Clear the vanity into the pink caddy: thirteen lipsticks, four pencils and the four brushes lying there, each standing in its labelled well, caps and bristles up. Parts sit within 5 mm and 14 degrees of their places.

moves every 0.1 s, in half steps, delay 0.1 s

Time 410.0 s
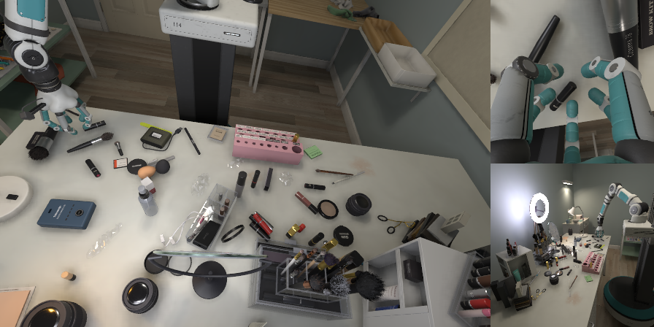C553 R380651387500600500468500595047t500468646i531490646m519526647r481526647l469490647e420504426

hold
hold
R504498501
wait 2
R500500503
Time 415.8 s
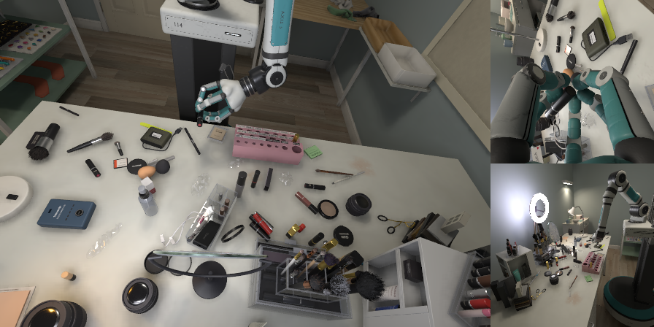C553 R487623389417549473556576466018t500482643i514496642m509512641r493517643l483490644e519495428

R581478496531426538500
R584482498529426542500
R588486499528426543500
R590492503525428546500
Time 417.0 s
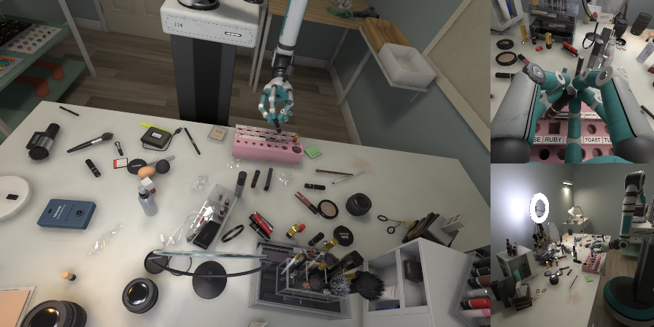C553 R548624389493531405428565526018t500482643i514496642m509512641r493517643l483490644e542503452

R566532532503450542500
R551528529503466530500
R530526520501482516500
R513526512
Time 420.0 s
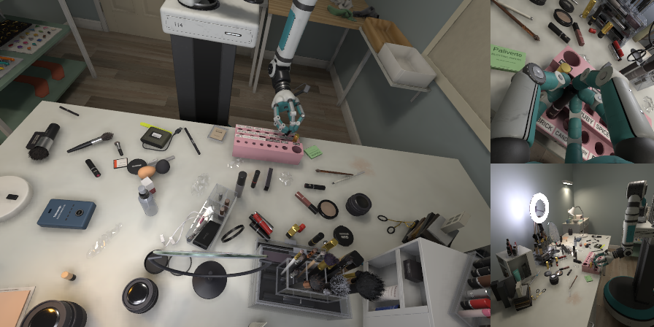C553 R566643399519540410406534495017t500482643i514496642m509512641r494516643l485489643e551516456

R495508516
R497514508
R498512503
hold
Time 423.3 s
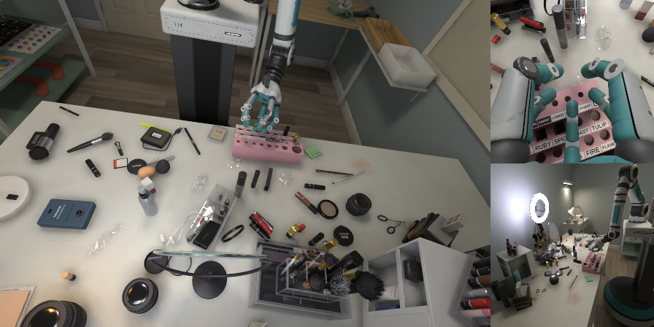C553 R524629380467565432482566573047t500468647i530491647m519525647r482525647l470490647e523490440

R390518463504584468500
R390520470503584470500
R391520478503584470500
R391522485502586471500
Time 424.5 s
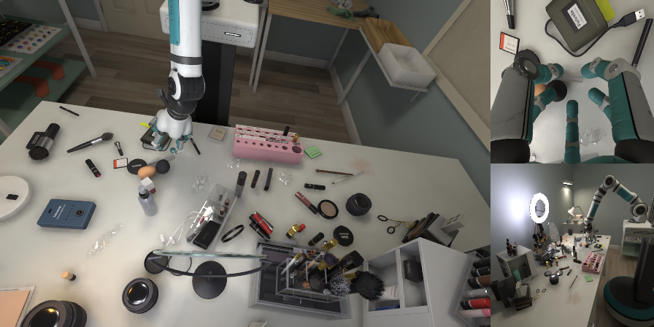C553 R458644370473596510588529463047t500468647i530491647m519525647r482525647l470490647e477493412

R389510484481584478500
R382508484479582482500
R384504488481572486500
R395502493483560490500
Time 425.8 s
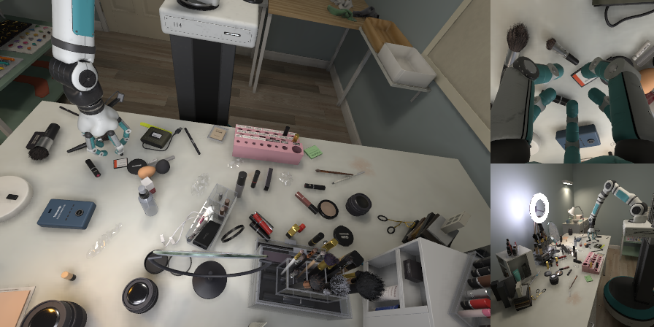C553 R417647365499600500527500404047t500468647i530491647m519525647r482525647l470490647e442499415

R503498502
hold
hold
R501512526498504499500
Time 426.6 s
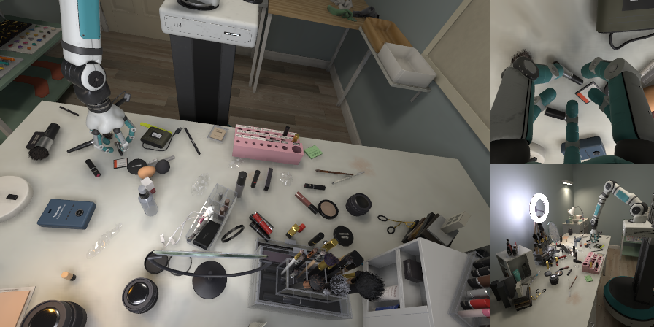C553 R418655374500600500523500403047t500468647i530491647m519525647r482525647l470490647e439502414

R501542508
R500524503
hold
Rt500504500i497501500m498497500r502497500l503501500
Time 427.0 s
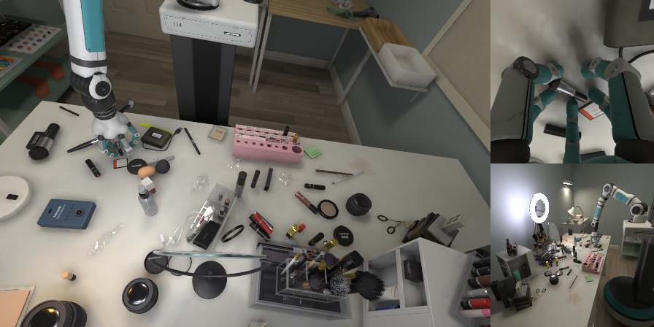C553 R418661375500600500523500403046t500469647i530491646m519525646r482525646l470490646e438505412

Rt500507500i493502500m496495500r504494500l507502500
Rt500510500i490503500m494492500r506492500l510503500
Rt500510500i489503500m493491500r506491500l511503500
Rt500501498i498500498m499499498r501498498l503500498
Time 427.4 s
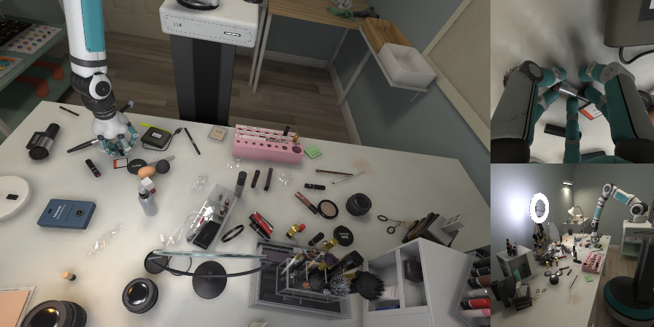C553 R418661375500600500523500403033t500475647i523493647m515520647r486519647l475493647e438505412

Rt500503496i497501496m497497496r502497496l506501495
Rt500506495i495502495m495495494r504494494l510502493
Rm496496497l510501496
Rt500506498i496501498m496496498r504494497l510501496
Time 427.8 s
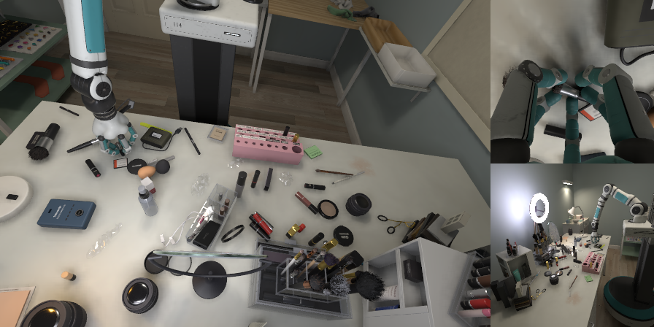C553 R418661375500600500523500403026t500477645i517495642m513514643r488516644l476495645e438506412

Rm496498499
hold
hold
R502484501
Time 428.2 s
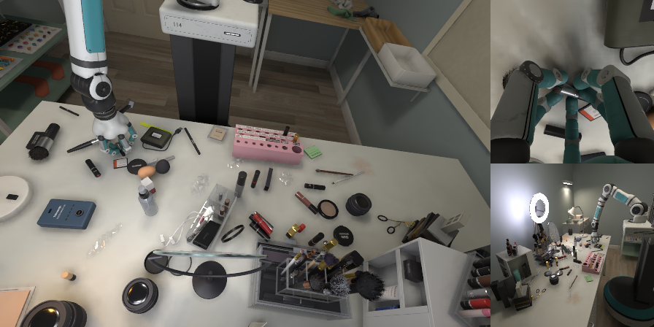C553 R418661375500600500523500403024t500477645i515495641m512512642r488516644l477496645e438506412

R499468502
R490456507
R476452515500502500500
R451452528498506499500t500503499i498501500m498499499r502498499l505500499
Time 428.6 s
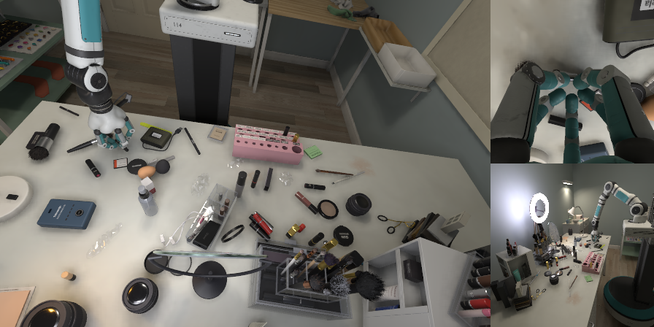C553 R416654376500600500523500403016t500482643i515495641m509512642r491511642l484496642e438501415

R426458542498514496500t500502500
R412474554495536496500t500495504i507498505m504505505r496506505l493497505
R405492559491556496500t500497504i505498505m503504505r497505505l495498505
R406510555490554497500t500500502i503499504r498503504l497499504
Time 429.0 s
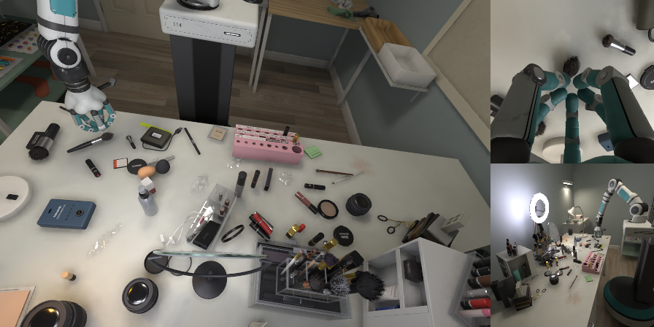C553 R400647385502600496502496400019t500481645i517495644m510514644r490513644l484495644e432496424

R414524545493540500500t500499500i502499501m501502501r499502501l498499501
R451520525497522500500t500503498i496501498m497496498r503496498l504501498
R487506508499506502500t500501500i499500500m499499500r500500501l501500500
Rt500501500i498501499m499499499r501499499l502501499
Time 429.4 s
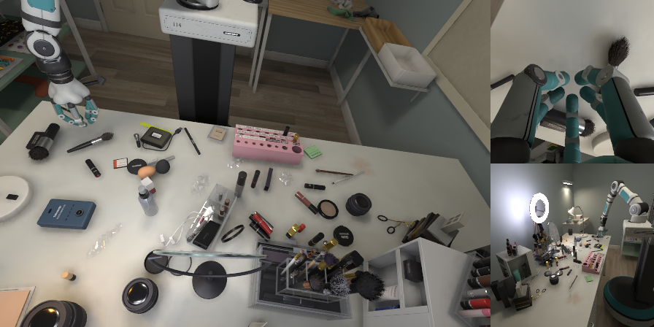C553 R385651392502600491477492403019t500482645i517494645m510514645r490514645l483494645e421499431

R504498501t500503499i495502498m497496498r503496498l505502498
Rt500507497i490503495m494492495r506492495l510503495
R506496499t500499501i502499502m501501502r499502502l498499502
R526492495i504499502m503503502r498503502l496499502
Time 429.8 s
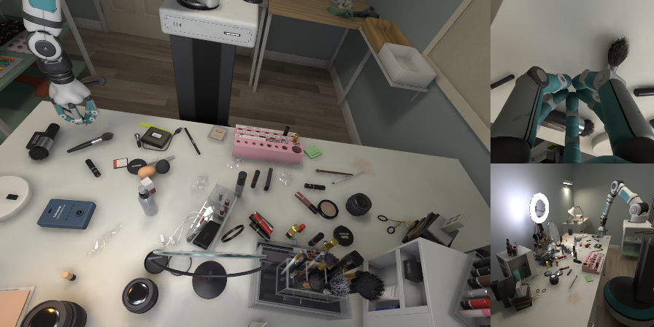C553 R385651392501600491477492403009t500486644i511496643m507510643r493510643l489496643e421499431

R550486487501494498500t500500501i500501500m500499500r500499500l500501500
R573482480504480495500t500500501i501500501m501501501r499501501l499500501
R590482473504462491500t500501500i499500500m499499500r501499500l501500500
R600484470505444486500t500504498i495501498m497496498r503496498l505501498
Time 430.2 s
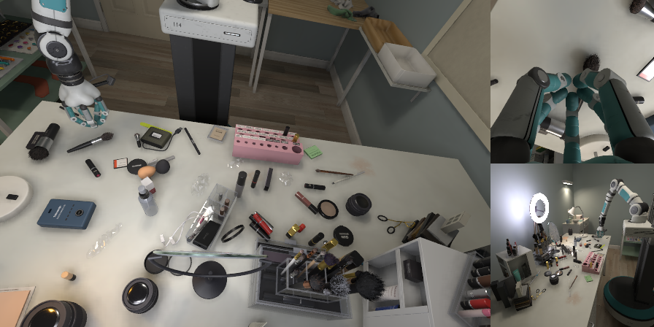C553 R398648388504600493488494401014t500484646i515495645m509512645r491512645l486496645e426496429

R600484467506438485500t500501500i501500500m500501500r500501500l499500500
R592488467505446484500t500499501i502499502m502503502r498503502l498499502
R581492469504458485500r498503502
R562496477503470490500
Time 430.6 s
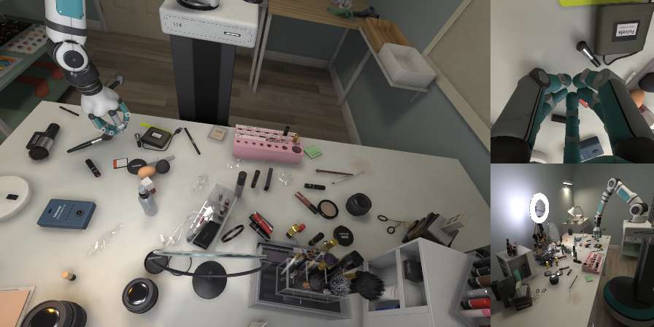C553 R419646381516599502529497404015t500485646i515495646m509513646r491513646l485495646e435495423

R544496485500482493500l499500500
R522496494498492496500t500499500
R506498499
hold
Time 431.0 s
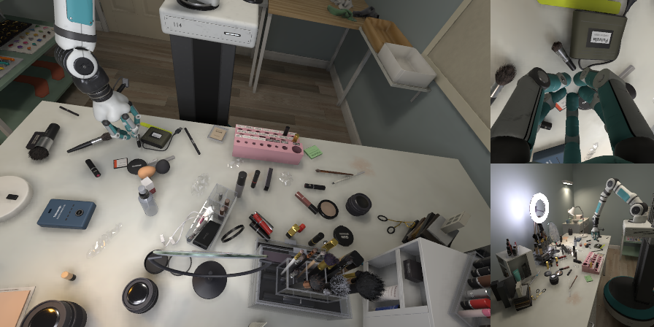C553 R428645379520598505541496409017t500483646i516495647m510514647r491513646l484495646e440495419

hold
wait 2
R499498502
R497498500
hold
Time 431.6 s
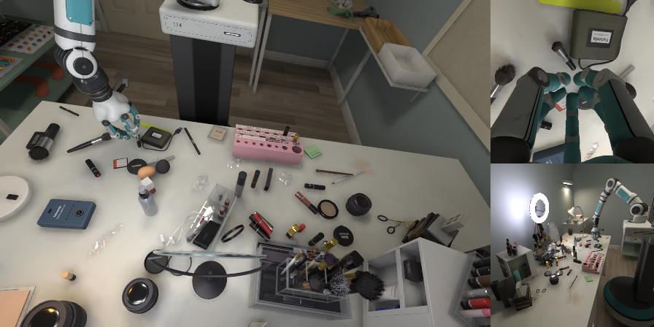C553 R428645378520598505540496409017t500483646i516495647m510514647r491513646l484495646e440495419

hold
R501500506
R496506522498506499500
R491512538497510498500
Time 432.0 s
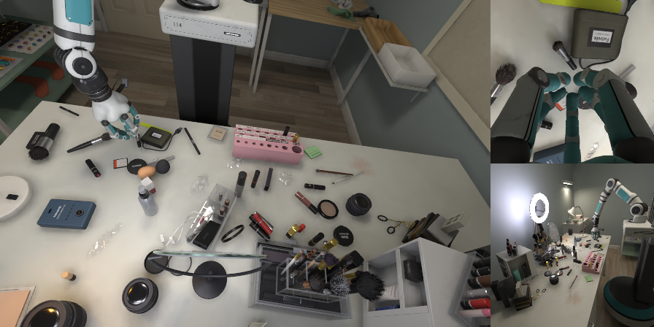C553 R427645379520598505540496409017t500483646i516495647m510514647r491513646l484495646e440495419

R488522549500504500500
R491530548502496501500
R497536538502494501500
R502538521502496501500
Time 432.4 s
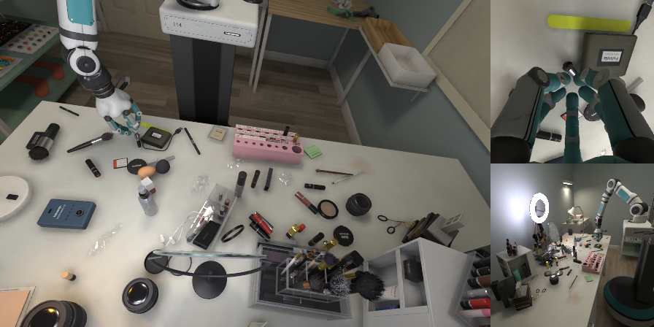C553 R425650388521598504538495408017t500483646i516495647m510514647r491513646l484495646e435496421

R504538511
R504532505
R502516501
hold
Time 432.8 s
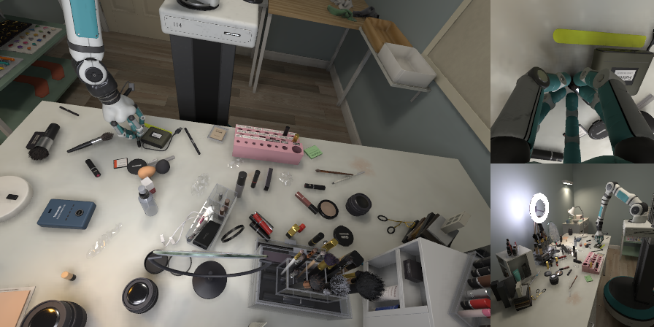C553 R425658391520598505540496408018t500483646i516495647m512513647r490513646l484495646e433502418

R500502503m496500499
Rm495500499r502501500
hold
Rm494499499
Rm494499498
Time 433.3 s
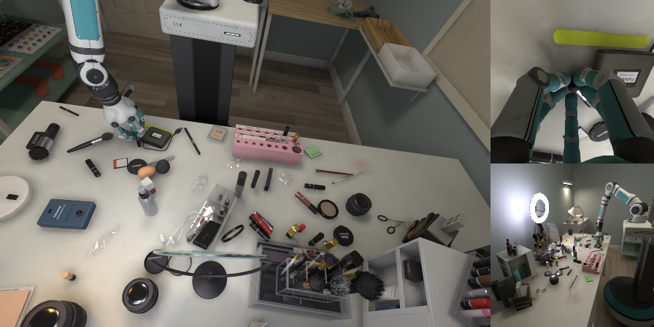C553 R426659391520598505540496408020t500483646i516495647m513514647r489513647l484495646e432502417

R495500506m493499498r503501500
R490500513m493499498r504501499
R482500524m493499498
R475500534m492499498
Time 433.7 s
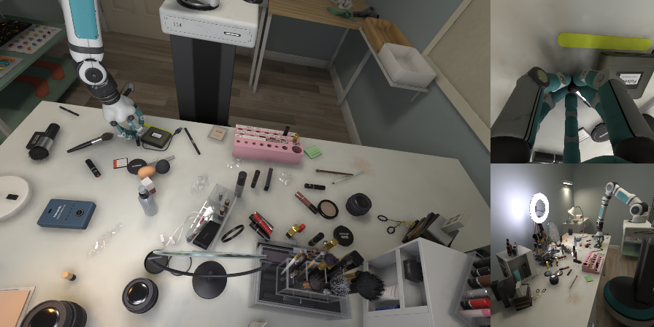C553 R423659393520598505540496408020t500483646i516495647m512514647r488514647l484495646e431502419

R469500542r505500499
R468500546m492498497r506500499
R469500544m492498497r507499498
R471500538
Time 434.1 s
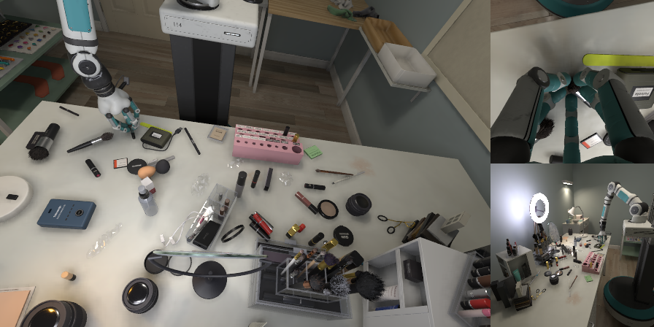C553 R417659401521598504540496408021t500483646i516495647m512515648r488515648l484495646e427502423

R478500529m491497496r508499497
R486498519t500498500i502500499m492499496r507500497l498499500
Rt500495500i505499499m494502496r505503497l495498500
R499496504i505499500
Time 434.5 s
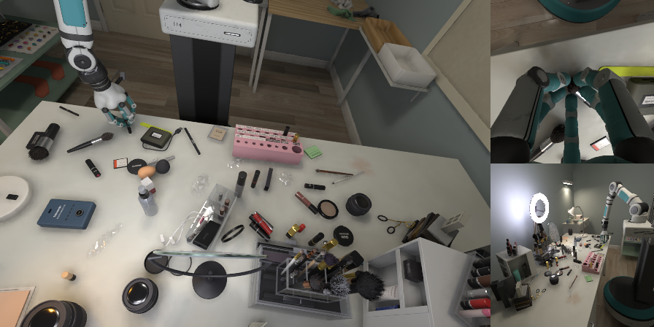C553 R413659406521598505540496408022t500482646i516495646m512515647r487515647l483494646e423501426

Rm494502497r506503498
R502494501m495501498r506502498
Rm495501498
R500496503
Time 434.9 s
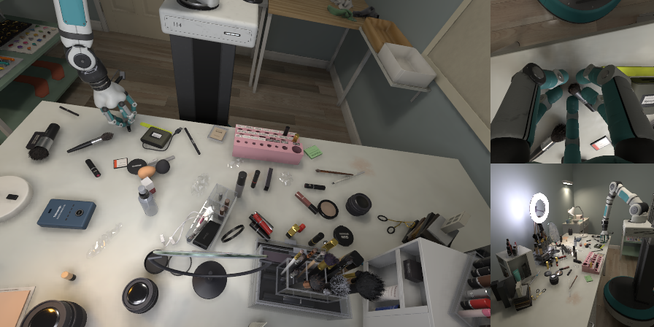C553 R413658406520598505540496408028t500478646i521494646m512518646r487519646l479493646e423501427

R500496503m495500499
hold
Rr506498498
Rm495499499r506498499
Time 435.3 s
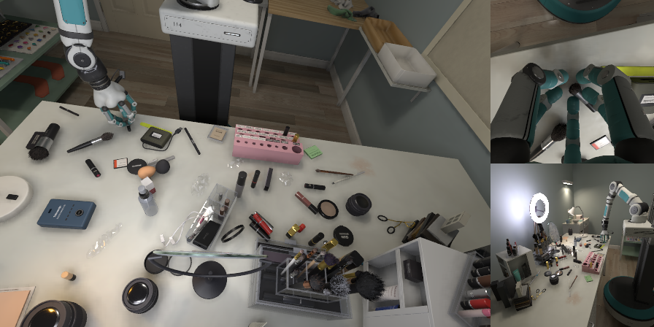C553 R413658406520598505540496408029t500478646i521494646m512519646r487520646l479493646e423500427

hold
Rr505497499
Rm495498499r505497498
hold
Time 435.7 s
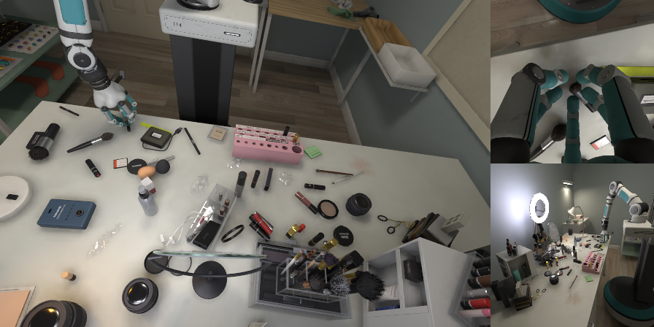C553 R413658406520598505540496408028t500478646i521494646m512519647r488519647l479493646e423500427

hold
Rr505498498
hold
R502496501
R502480501m496499498r505498498
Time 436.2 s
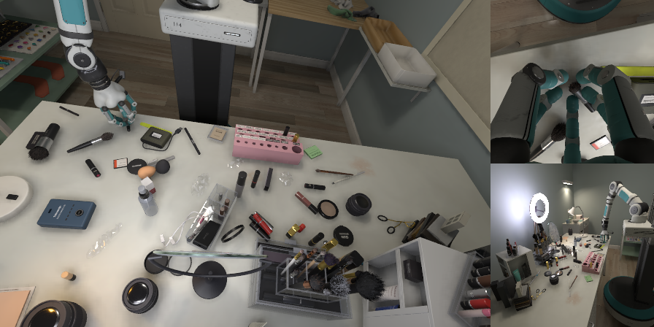C553 R413658406520598505540496408027t500478646i521494646m512518647r488518647l479493646e423500427

R500462500
R506450489
R512444477
R523438462r504498498
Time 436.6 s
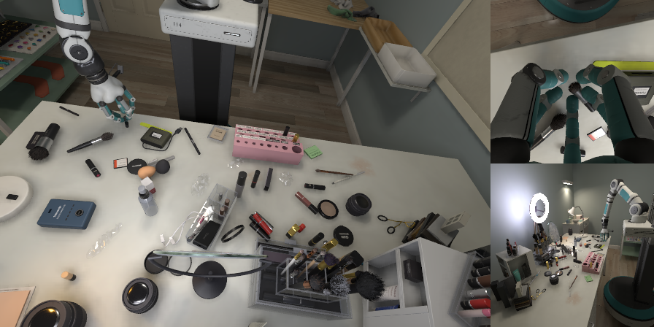C553 R413651405520598505540496408027t500478646i521494646m512517646r488518647l479493646e427495429

R528436453
R527446458
R520460470
R512478487m497500499r504499498
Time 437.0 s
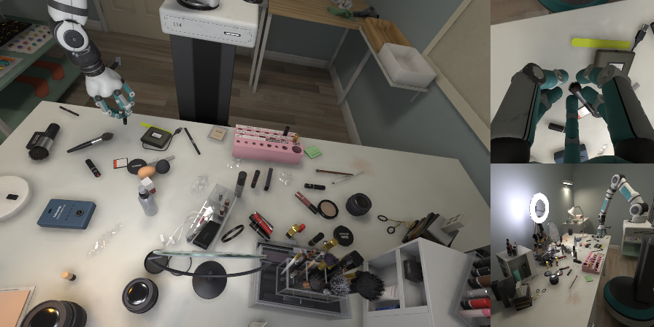C553 R420637395520598505540497408027t500478646i521494646m512517646r487517646l479493646e438486431

hold
hold
Rr504500499
hold
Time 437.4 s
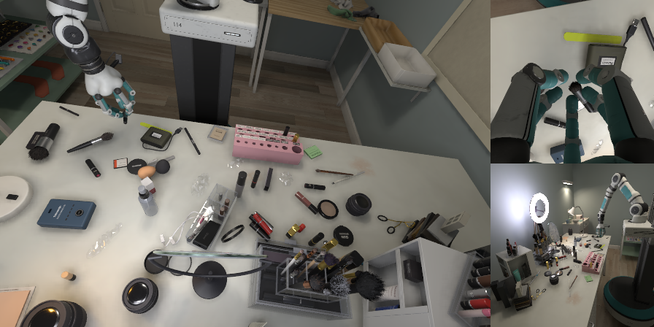C553 R420636394520598505540496408027t500478646i521494646m513518646r488516646l479493646e438486431

R496504509
R482520527
R472538544r503500499
R467552550
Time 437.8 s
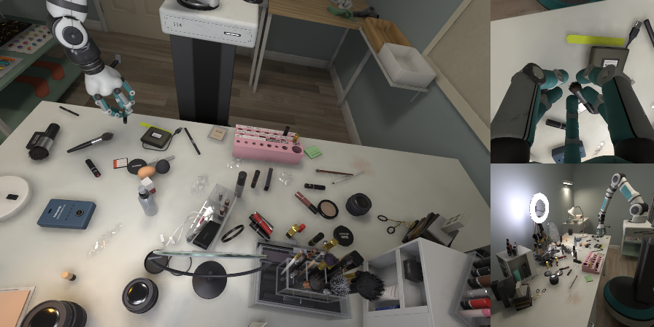C553 R419638396520598505540496408027t500478646i521494646m513518646r488517646l479493646e436487431

R471558546r503501499
R480558533m497500500r503501500
R490552520
R496542509
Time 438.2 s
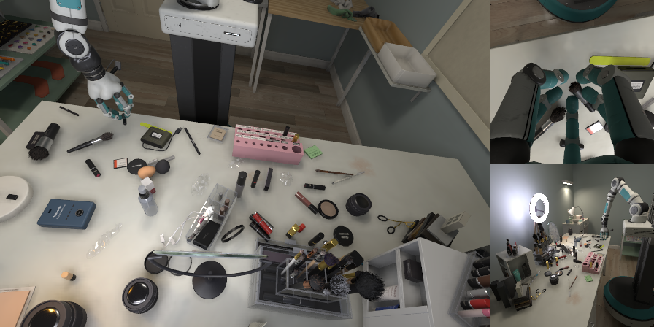C553 R413650406521598505540496408027t500478646i521494646m513518646r488518646l479493646e426495430

R500530503m497499499
R500518500r503499499
R502512501500500500500
R500508503
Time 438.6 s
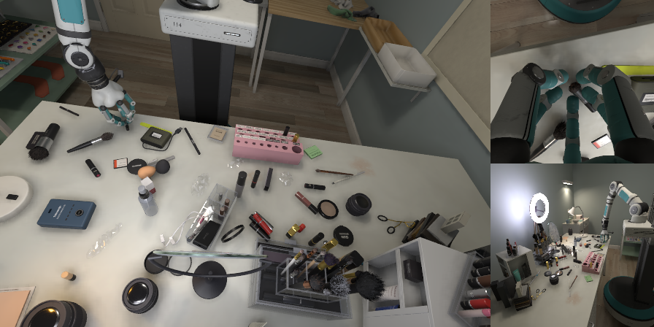C553 R412658406520598505540496408028t500478646i521494646m512518647r488518647l479493646e423500427

R500504503
hold
Rm498499499r502499499
hold
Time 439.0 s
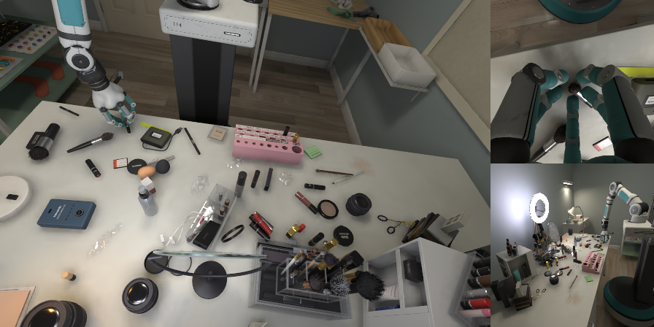C553 R412659407521598505540496408027t500478646i521494646m512518647r488518647l479493646e422502427

hold
hold
hold
hold
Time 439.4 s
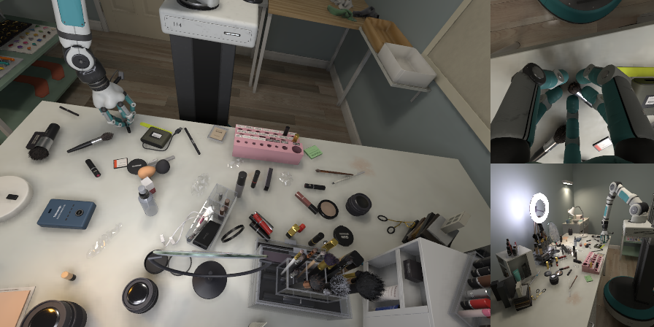C553 R412659407521598505540496408027t500478646i521494646m513517646r488518646l479493646e422502427

Rr501499500
Rm498500499
hold
Rm498501499
hold
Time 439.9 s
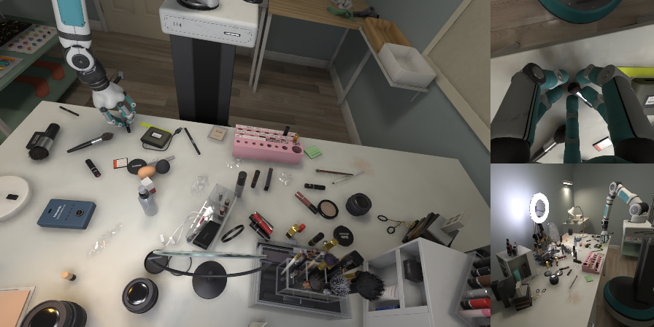C553 R412659407521598505540496408027t500478646i521494646m512517646r488517647l479493646e422502427

Rm498501500
hold
Rt500497500i503499500m500503500r499502499l498499500
Rt500494500i506498500m503507500r497506499l494498500
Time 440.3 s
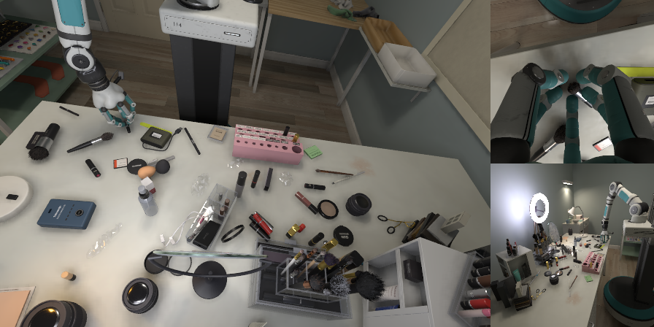C553 R412659407521598505540496408027t500478646i521494646m512518646r488517647l479493646e422502427

Rt500493500i507497500m505509500r495509499l493498500
Rm505506500r496506500
Rm503502501r497503501
Rm501499501r499500501
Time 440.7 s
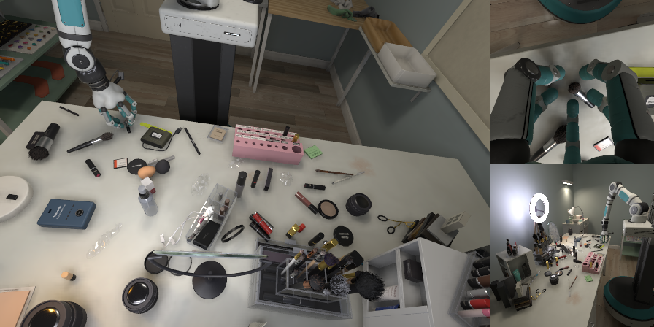C553 R412659407521598505540496408043t500471646i527491646m517525646r483524646l473491646e422502427

hold
hold
R500480503
R504462505499500504500
R512454517499498514500
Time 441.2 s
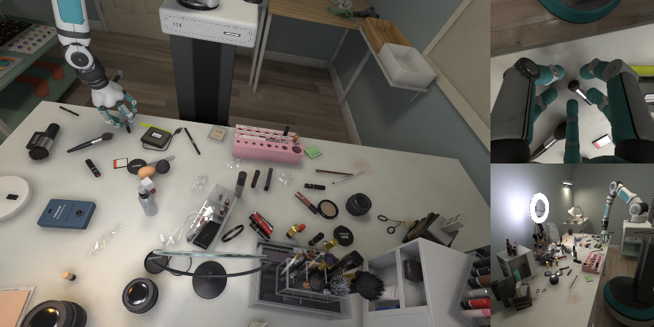C553 R412656407520598505540496408043t500471646i528491646m517524647r483524646l472491646e423500427

R522456524498494523500t500498500i502500500m501501500r499501500l498499500
R524462525498492523500
R518472519497490518500
R510486510m501501500r499501500l499500500
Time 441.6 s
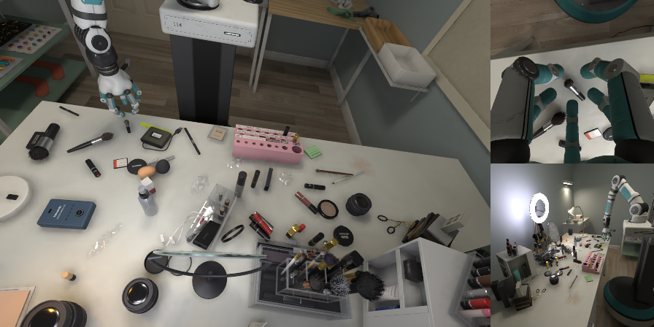C553 R415648411505600503544501410046t500469646i530491646m518525647r482525646l470490646e432489432

hold
hold
R482512494503502500500
R468528486506506499500
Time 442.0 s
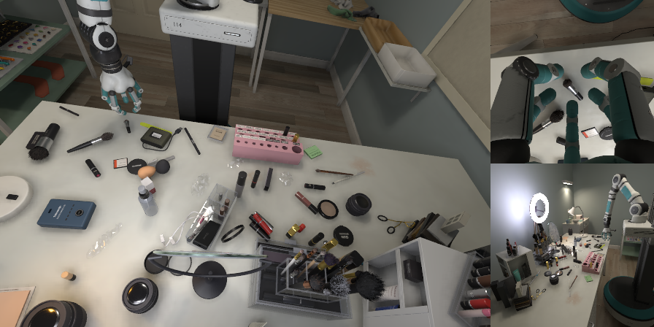C553 R416647412503600503545502411047t500469646i530490647m519526647r481526647l470490646e434487433

R473542490504506498500
R486548495
R496546499
R500538503500500500500
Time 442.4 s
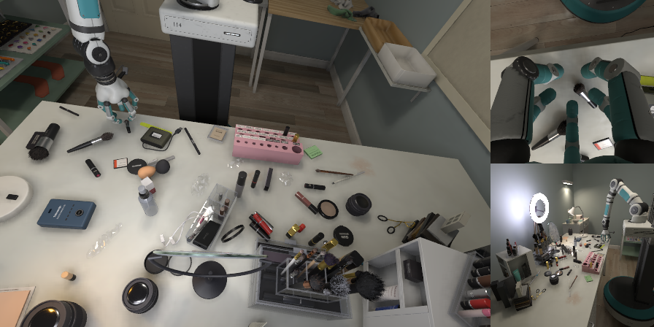C553 R411657409504600506543503410047t500469646i530490647m519526647r481526647l470490646e428495428

R502520504
R500506503
Rt500503500i497501500m498497500r501498501l502501501
Rt500507500i493502500m496494500r503495501l506502501
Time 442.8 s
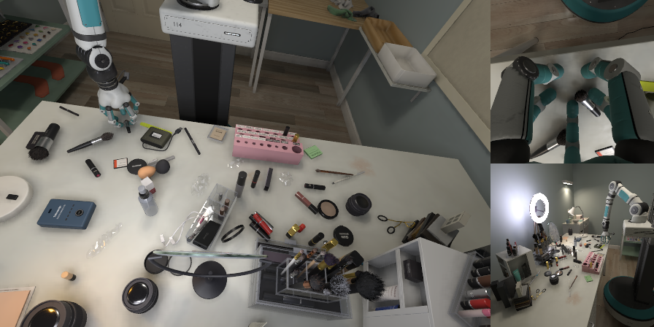C553 R411661409504600505543503410046t500469646i530491647m519526647r482525646l471490646e426500425

Rt500510500i491503500m494491500r505493501l508503501
Rt500511500i489503500m493490499r506491500l510504500
Rt500505500i495502500m499500499r499501500l505502500
Rt500504500i495502500l505502500
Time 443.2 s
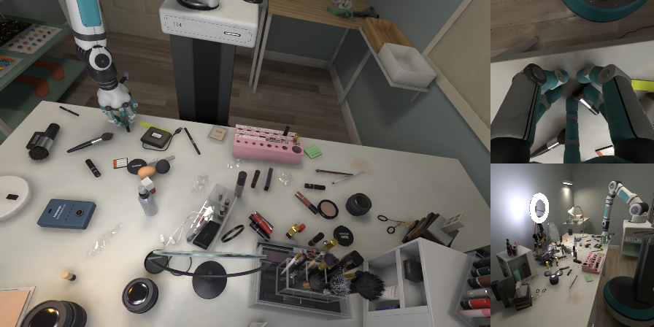C553 R410660409503600505543503410028t500480647i520493647m515517647r486518647l479493647e426499425

Rt500501499i497501498m495497498r503498499l502501499
Rt500505497i493502496m492491496r507493497l506502497
Rt500507496i490503494m489487494r509489495l509503495
Rm490490494
